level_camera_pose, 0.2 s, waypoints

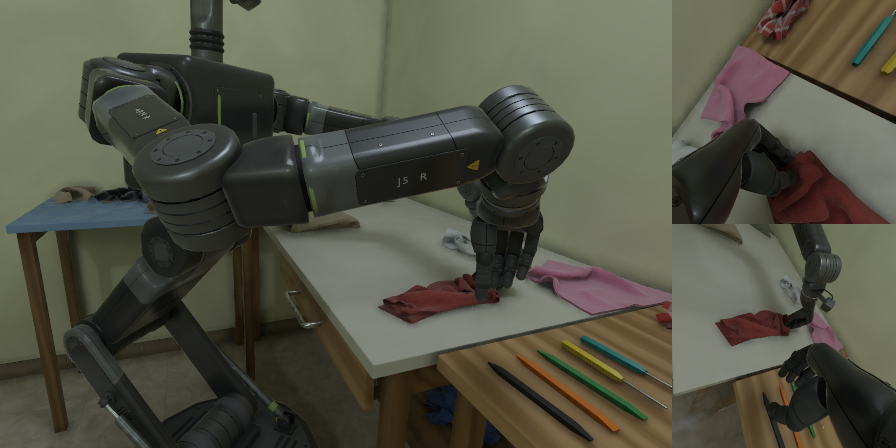R 204 201 465, 0 100 0, 44 0 90, 37, tips 15 21 124, 21 73 125, 4 73 125, -12 73 122, -28 75 109. L 333 318 728, -27 96 -2, -96 -27 -6, 5, tips 15 -32 126, 22 -52 126, 4 -52 126, -13 -54 121, -28 -51 109. Base. Camera 1139, 1 26 96, 100 -4 0
R551550366500600500544500590037t500500500i500500500m500500500r500500500l500500500 L583579432473596498404473494005t500500500i500500500m500500500r500500500l500500500 B500500500

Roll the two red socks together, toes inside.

Rm500499500r500499500 L582580432473596498404473494000t501485496i499506498m500503498r500508500l500502500
